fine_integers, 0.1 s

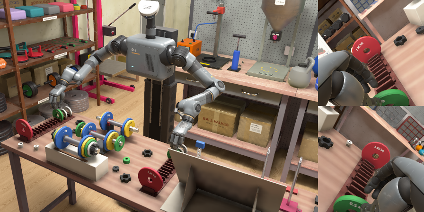R 499 -388 108, 19 1 -98, 98 2 19, 18, tips 17 30 123, 25 64 125, 6 64 124, -13 40 66. L 482 433 106, 21 0 -98, -98 -3 -21, 18, tips 17 -30 123, 25 -63 124, 6 -64 125, -13 -40 66. Base. Camera 1702 997 972, -79 -44 -43, -50 86 5
49922,-38755,10824,21029,21398,2130,1750,1714,3003,12313,2506,6420,12503,560,6387,12440,-1310,4017,6639,48192,43251,10638,-21444,20840,-2282,1750,1670,-2959,12348,2500,-6338,12431,560,-6382,12469,-1310,-4010,6631,0,0,0

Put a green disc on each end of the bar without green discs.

50028,-38653,9214,21015,21394,2144,1783,1725,3012,12314,2468,6418,12503,560,6433,12433,-1328,3989,6620,48299,43252,9028,-21434,20838,-2289,1740,1663,-2976,12346,2509,-6330,12433,560,-6447,12410,-1325,-4008,6642,1,0,3
